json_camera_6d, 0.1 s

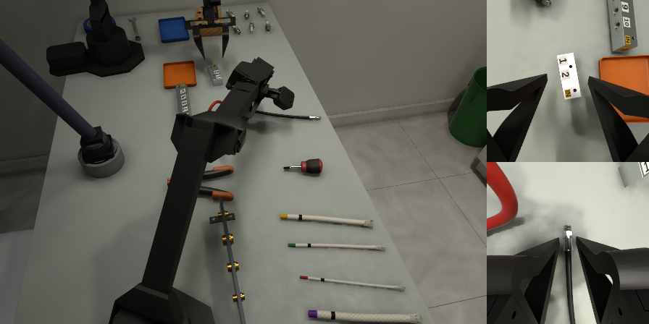R -8 -155 994, -24 28 93, 23 -91 34, 21. L -90 -325 1063, 8 93 35, -100 9 0, 52. Camera 672, 0 -65 -76
{"right": {"position": [-0.008, -0.155, 0.994], "rotation": [-0.942, -0.295, -0.159, 0.230, -0.914, 0.335], "gripper": 0.021}, "left": {"position": [-0.090, -0.325, 1.063], "rotation": [0.031, 0.352, -0.936, -0.996, 0.086, 0.000], "gripper": 0.052}}

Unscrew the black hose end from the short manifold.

{"right": {"position": [-0.007, -0.160, 0.975], "rotation": [-0.948, -0.266, -0.173, 0.191, -0.914, 0.357], "gripper": 0.021}, "left": {"position": [-0.083, -0.316, 1.048], "rotation": [-0.132, 0.358, -0.924, -0.991, -0.040, 0.126], "gripper": 0.045}}
